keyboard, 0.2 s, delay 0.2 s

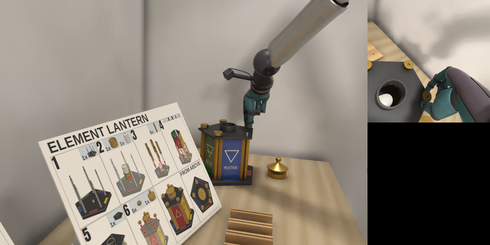R 218 291 1078, 0 100 0, 2 0 100, 7, tips 15 31 124, 19 64 125, 7 43 66, -10 40 59, -21 40 54. Base. Camera 1255, 1 26 97, 100 -3 0

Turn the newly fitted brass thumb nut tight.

> a1 e8 x7 thumb 1 4 -2 index 1 -3 -2 middle 0 1 -1 ring 0 1 -1 little 0 1 -1
